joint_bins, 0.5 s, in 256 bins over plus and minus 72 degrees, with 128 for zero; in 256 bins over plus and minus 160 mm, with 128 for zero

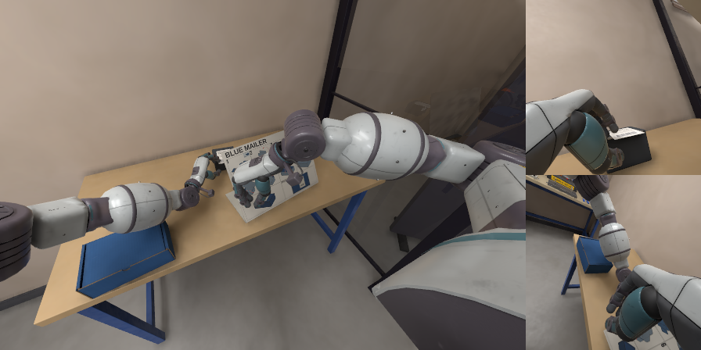R joints 64 68 -54 139 72 -65 17, 460 -160 235, -1 -1 -100, 64 77 -1, 7, tips 21 44 153, 30 71 154, 6 72 154. L joints 87 18 -119 73 126 42 -9, 860 -134 81, 52 -64 -56, -68 10 -73, 31, tips 21 -32 153, 30 -84 154, 6 -84 154. Torso joints 555. Base. Head -25 42. Camera 122 -35 662, 67 -31 -67, -42 -91 0

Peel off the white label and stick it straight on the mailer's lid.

128 128 128 128 128 128 128 14 128 128 128 128 128 128 128 128 128 126 121 131 118 128 124 130 67 128 128 128 128 128 128 128 128 128 128 128 128 128 128 128
